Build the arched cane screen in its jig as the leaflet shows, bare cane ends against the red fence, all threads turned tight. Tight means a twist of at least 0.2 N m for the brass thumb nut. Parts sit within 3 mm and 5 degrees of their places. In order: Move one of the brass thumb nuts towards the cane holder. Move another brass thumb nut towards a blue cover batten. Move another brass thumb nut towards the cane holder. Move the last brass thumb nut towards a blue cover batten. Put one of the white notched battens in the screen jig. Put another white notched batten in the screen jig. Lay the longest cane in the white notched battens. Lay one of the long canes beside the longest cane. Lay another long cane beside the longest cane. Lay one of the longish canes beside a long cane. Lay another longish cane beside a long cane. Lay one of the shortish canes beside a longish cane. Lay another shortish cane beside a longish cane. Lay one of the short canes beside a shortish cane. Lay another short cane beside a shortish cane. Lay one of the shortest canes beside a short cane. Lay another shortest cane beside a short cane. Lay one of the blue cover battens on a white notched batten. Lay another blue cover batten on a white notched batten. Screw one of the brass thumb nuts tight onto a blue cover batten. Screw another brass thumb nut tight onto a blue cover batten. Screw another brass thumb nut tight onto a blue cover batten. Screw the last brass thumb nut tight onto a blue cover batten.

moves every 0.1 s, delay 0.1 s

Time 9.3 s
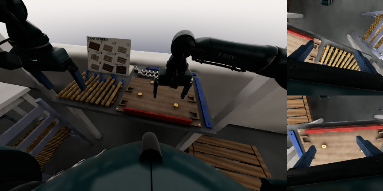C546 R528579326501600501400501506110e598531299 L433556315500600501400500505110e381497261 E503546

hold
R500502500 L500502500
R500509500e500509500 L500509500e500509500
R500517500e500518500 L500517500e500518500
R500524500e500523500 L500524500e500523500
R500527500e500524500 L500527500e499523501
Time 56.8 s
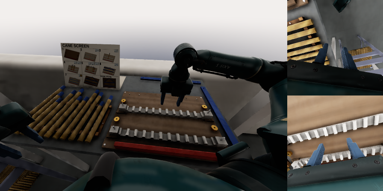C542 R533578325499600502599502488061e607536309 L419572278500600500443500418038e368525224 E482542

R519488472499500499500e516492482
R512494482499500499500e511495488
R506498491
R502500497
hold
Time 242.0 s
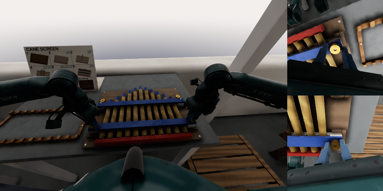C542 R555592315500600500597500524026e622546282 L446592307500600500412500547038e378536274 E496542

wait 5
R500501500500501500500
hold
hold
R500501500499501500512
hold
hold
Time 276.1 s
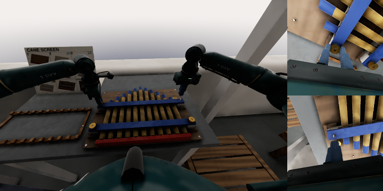C542 R552588352500600500401500487000e606544300 L443592340500600500511500401026e389537288 E496542

L500500500499561500500
L500500500499561500500
L500500500499561500500
L500500500500561500500
L500500500500561500500
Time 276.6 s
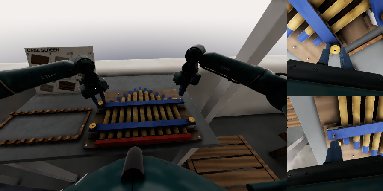C542 R552588352500600500401500487000e606544300 L443593340500600500416500446026e389538288 E496542

Re500499500 L500500500500561500500e501498500
L500500500499557500500
L500499500499537500500
L500499500500514500500
L500500500500496500500
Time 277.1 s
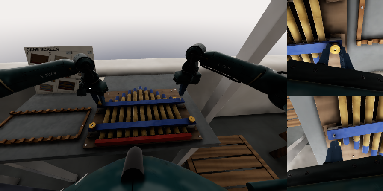C542 R552587352500600500401500487000e606543300 L443592340500600499404500529025e389536288 E496542

hold
hold
hold
hold
L500500500500504500500
L500500500500510500500
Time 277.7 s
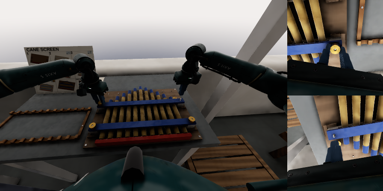C542 R552587352500600500401500487000e606543300 L443592340500600500403500526025e389537288 E496542

L500500500500514500500
L500500500500497500500
hold
hold
hold
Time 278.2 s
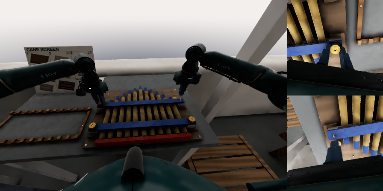C542 R552587352500600500401500487000e606543300 L443592340500600500404500528025e389537288 E496542

hold
L500500500500506500500
L500500500500513500500
L500500500500517500500
L500500500500517500500
L500500500500512500500
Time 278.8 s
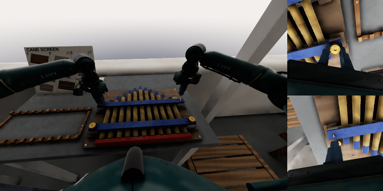C542 R552587352500600500401500487000e606543300 L443592340500600500411500546026e389537288 E496542

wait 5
L500501500
hold
hold
R499500504500508500534
R498501510500517500500
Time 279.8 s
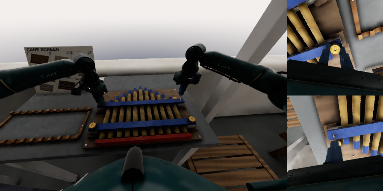C542 R552587352500600500401500488000e606543300 L443592341500600500413500549026e389537288 E496542

R496501517500528500500
R495501521500534500500
R496501519500531500500
R497500513500522501500
R498500507500512501500
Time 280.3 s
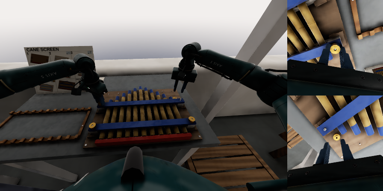C542 R550588360500600500407500537034e600543305 L443592340500600500413500550026e389537288 E496542

R499500502500504500500
hold
hold
R501506501500497500500
R502513501500495500500
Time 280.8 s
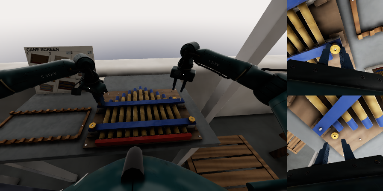C542 R550588361500600500410500543034e599543305 L443592341500600500413500550026e389537288 E496542

R502523501500494500500
R501530502501494500500
R500530502
R500526501500499500500
R500521500
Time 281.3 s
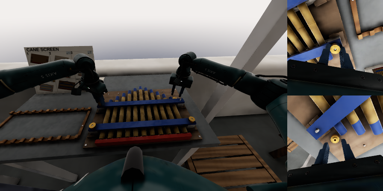C542 R550601362500600500406500535034e599549304 L443592341500600500413500550026e389537288 E496542

R500515500
R500508500
hold
hold
R500500500500500500466
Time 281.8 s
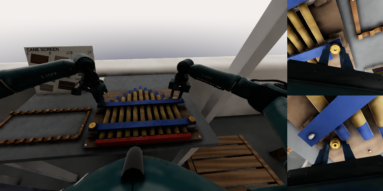C542 R551607362500600500406500535034e599551304 L443592341500600500413500550026e389537288 E496542

hold
hold
hold
hold
hold
L500501500500500500512
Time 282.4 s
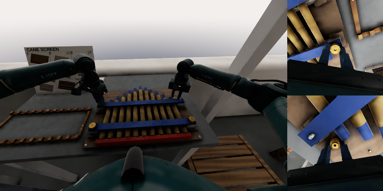C542 R551607362500600500406500535025e599551304 L443592341500600500413500550026e389537288 E496542

hold
hold
hold
R500496500 L500497500500500500506
R500490500 L500492500
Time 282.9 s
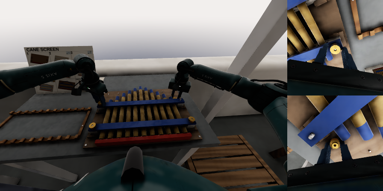C542 R551606362500600500406500535025e599550304 L443592340500600500413500550044e389537288 E496542

R500480500 L500484500
R500468500 L501474499
R500458499 L505470499500496496500
R499453499 L510475497500488489500
R493456496499500504500 L514482496499478482500
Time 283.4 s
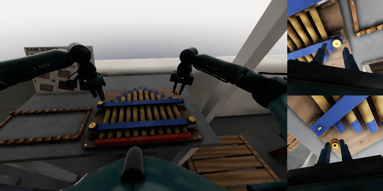C542 R550589362500600500406500535025e599543305 L445580340507600500410506543044e388533287 E496542

R483466492499500511500 L517488495496469478500e486504486
R474477487499500519500 L518490494492464476500
R467485483498500524500 L519491494489463476500
R464489481497499527500 L519491494486464475500
R463490481497499527500 L519490494483465475500
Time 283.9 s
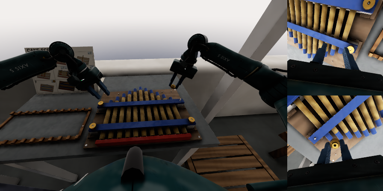C542 R536577355467594498411470535025e604545302 L455575337547588503414547481044e381539279 E496542

R463490480498500527500 L519490494479467475500
R463489480498500528500 L519489494476470474500
R464488481497500528500 L518489494474472474500
R464487482497500528500 L518489494472474474500e491508485
R464486481498500527500e506522489 L517489493470477474500
